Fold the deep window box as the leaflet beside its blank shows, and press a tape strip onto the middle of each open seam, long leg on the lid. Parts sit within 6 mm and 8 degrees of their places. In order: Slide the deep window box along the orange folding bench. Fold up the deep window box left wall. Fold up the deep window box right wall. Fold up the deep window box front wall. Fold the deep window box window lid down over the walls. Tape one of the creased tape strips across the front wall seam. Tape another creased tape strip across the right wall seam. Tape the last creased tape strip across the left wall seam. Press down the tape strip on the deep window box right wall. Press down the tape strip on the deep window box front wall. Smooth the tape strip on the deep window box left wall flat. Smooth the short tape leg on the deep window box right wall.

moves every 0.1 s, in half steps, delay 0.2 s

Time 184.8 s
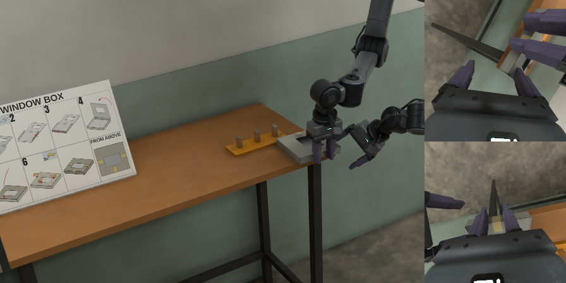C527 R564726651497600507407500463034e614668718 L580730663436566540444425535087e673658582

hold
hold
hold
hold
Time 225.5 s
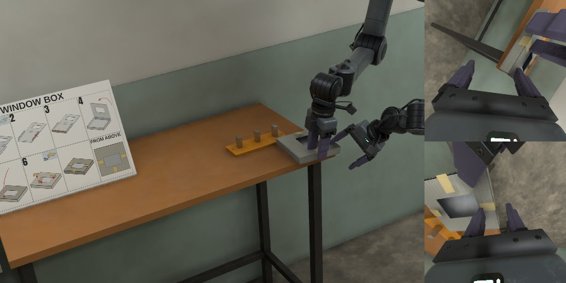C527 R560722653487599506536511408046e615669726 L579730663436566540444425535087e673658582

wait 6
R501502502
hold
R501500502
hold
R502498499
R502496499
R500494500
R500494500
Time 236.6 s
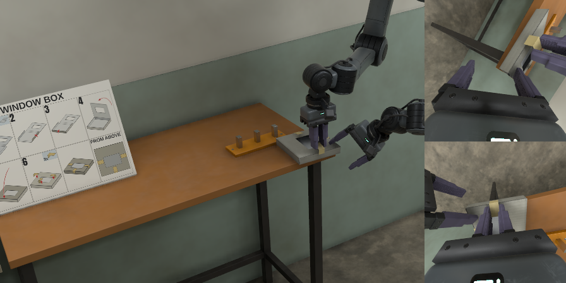C527 R562717657500600500407500462018e614669724 L580730663436566540444425535087e673658582

R502496499
R502516504
R499532507
R497534508
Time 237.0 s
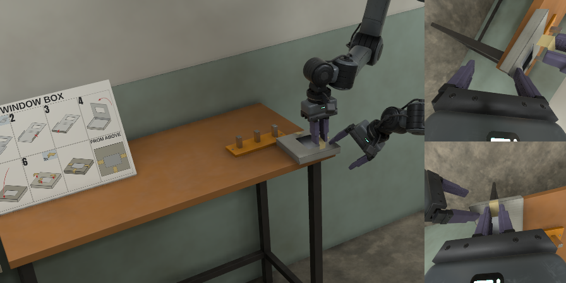C527 R562713655500600500407500462018e611668725 L580730663436566540444425535087e673658582

R498528510
R499518507
R500510504
R499506503
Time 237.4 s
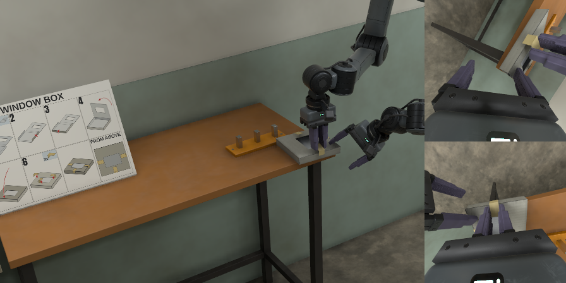C527 R562720657500600500407500462018e616669723 L580730663436566540444425535087e673658582

hold
R501500502
R501500502
hold
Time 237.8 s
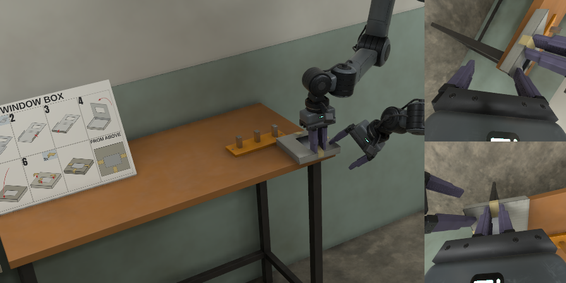C527 R561721658500600500407500462018e617669723 L580730663436566540444425535087e673658582

hold
hold
R500500500
R499500503
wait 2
R501500502
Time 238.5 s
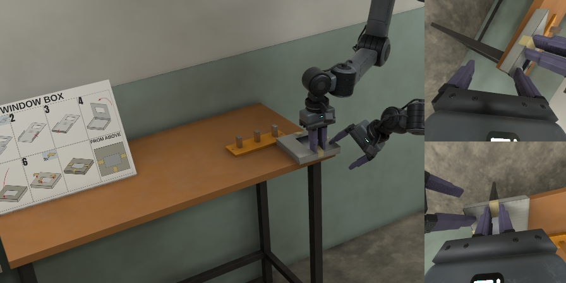C527 R561721658500600500407500462018e617669723 L580730663436566540444425535087e673658582

hold
hold
R500500504
hold
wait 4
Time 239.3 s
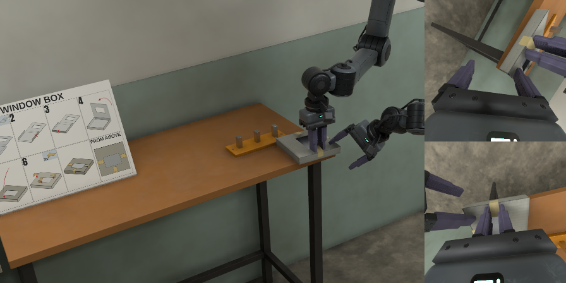C527 R561721658500600500407500462018e617670723 L580730663436566540444425535087e673658582

hold
R501500502
hold
hold
hold
R501500502500500500516
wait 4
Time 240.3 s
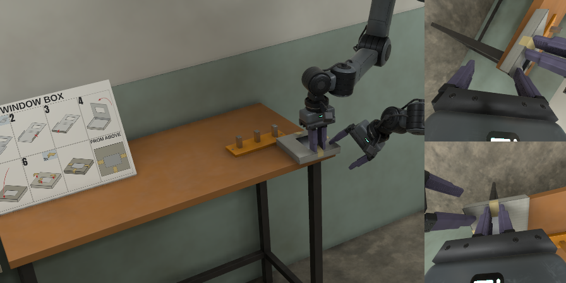C527 R561721659500600500407500462029e617670723 L580730663436566540444425535087e673658582

hold
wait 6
R500492500500500500512
R502484499
R500480500
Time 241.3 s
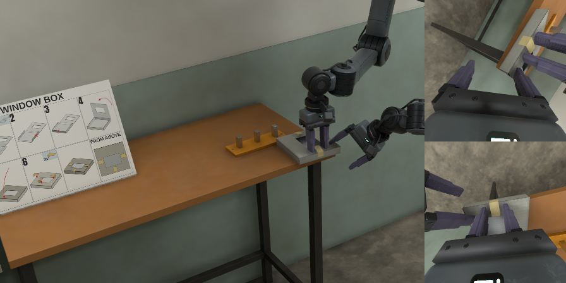C527 R561721659500600500407500462034e617670724 L580730663436566540444425535087e673658582

R500482500500498500500
R501488497503480501500
R502498495504460500500
R501502493505442502500
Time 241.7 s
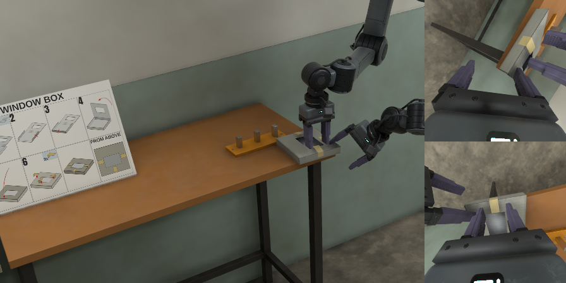C527 R561717658500600500408500462046e615669725 L580730663436566540444425535087e673658582

R500500491508428503500
R500500489508422503500
R497502488508422503500
R500502489508422503500
